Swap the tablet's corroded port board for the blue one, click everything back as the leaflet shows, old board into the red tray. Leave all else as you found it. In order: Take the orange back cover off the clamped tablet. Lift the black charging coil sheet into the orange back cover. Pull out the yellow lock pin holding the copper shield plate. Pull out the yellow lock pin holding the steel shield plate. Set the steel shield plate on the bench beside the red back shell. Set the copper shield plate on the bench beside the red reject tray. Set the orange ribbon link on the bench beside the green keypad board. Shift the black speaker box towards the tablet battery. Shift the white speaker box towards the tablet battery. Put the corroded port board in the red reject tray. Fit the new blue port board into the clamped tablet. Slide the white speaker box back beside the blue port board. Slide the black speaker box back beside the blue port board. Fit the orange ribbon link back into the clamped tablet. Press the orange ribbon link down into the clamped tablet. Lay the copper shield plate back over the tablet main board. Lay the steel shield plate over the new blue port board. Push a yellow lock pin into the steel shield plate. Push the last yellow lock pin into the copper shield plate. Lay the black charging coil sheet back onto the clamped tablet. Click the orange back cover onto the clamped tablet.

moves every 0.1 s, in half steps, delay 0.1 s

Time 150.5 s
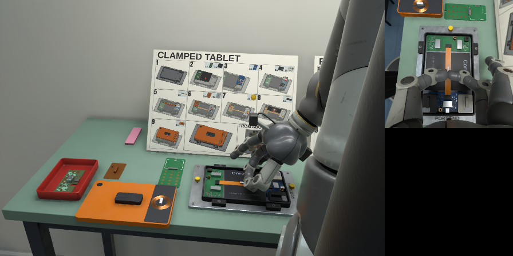C527 R536612401447584506512500599000t500487658i530591678m500506659r470603673e553479335

R500490500i500512493m500499499r500505497
Ri500509495r500505497
R500500500i500506497r500504497
Ri500504498
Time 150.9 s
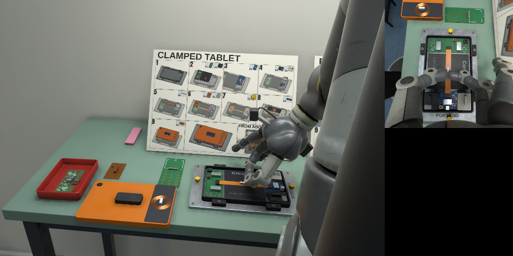C527 R536610401447584506512501599000t500487658i530606670m500507659r470607670e552478333

hold
Ri500501499
Rr500501499
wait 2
R496500500
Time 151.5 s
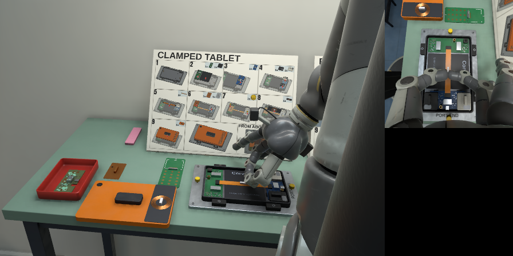C527 R536609401446584505512501599000t500487658i530610668m500507659r470610668e552478334

R494500501
R494500501
hold
hold
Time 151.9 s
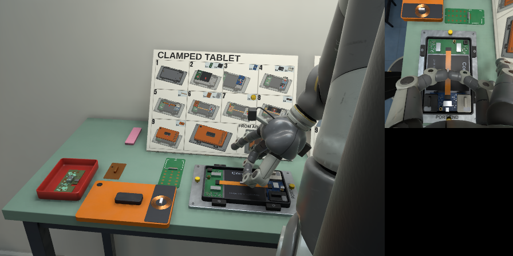C527 R535610401446584505512501599000t500487658i530610668m500507659r470610668e552478334

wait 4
R502500499501500508500
R502500499501500517500
R503502501502500519500
R503502501501500517500
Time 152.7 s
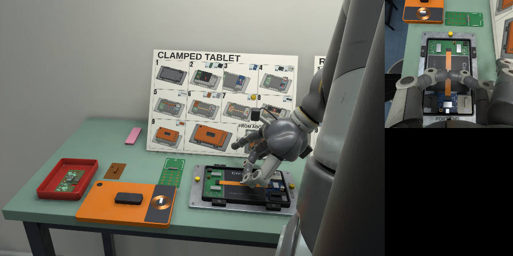C527 R535609401441581506512501599000t500487658i530610668m500507659r470610668e554479335

R501502497500500511500
hold
hold
hold
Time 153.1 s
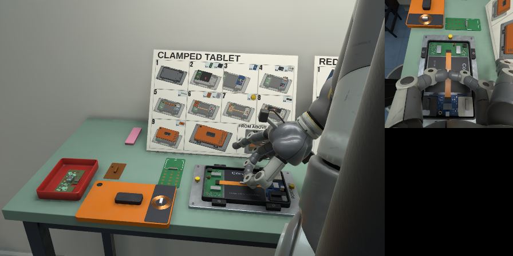C527 R535610401435576507512501599000t500487658i530610668m500507659r470610668e558481338

hold
R500498500500500496500
R501498502500500491500
R500498500499500492500
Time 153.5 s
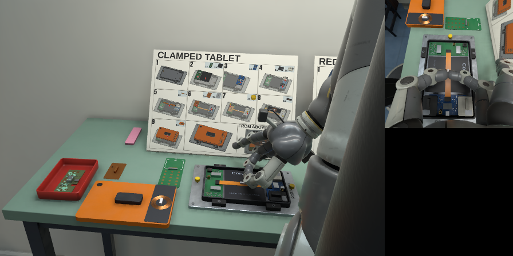C527 R535609401437577507512501599000t500487658i530610668m500507659r470610668e557480337

R500500500499500492500
hold
hold
hold
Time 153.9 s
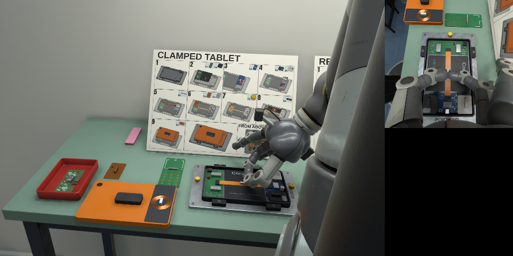C527 R536610401440580506512501599000t500487658i530610668m500507659r470610668e555479336

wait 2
R496500500
R492502501
hold
R498502501
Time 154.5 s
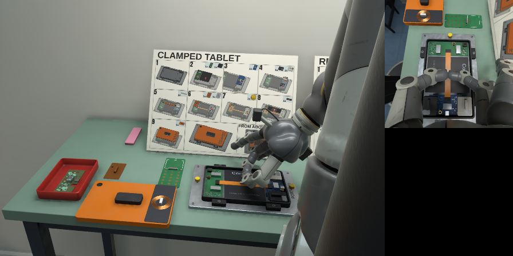C527 R534610401440580506512501599000t500487658i530610668m500507659r470610668e555479336

R500508500
R500514500
R500516500
R500516500
